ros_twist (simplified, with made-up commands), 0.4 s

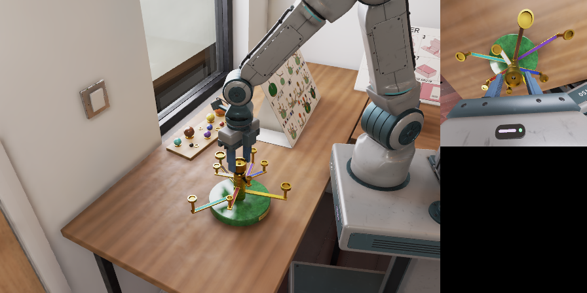R 437 70 156, 0 0 -100, -57 -82 0, 48. Base. Camera 338 831 758, 16 -80 -58, -98 -17 -3

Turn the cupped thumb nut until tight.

twist: {linear: {x: 0.000, y: 0.000, z: -0.001}, angular: {x: 0.00, y: 0.00, z: 0.17}}
gripper: {position: 0.048}
cmd_vel: {linear: {x: 0.000, y: 0.000}, angular: {z: 0.000}}
